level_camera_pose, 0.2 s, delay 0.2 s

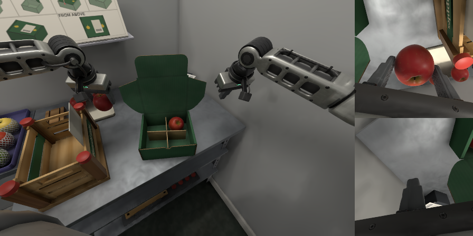R 182 324 439, -9 92 38, -97 2 -26, 0. L -291 325 413, -7 95 29, -100 -8 1, 68. Base. Head 13 46. Camera 497, 0 72 70, 100 0 0
R545581360491592538403502474000 L427581353493595529400492501068 B500500500 E500500

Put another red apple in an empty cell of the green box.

R546581360491592538403502474004 L448581339499598522405493529063
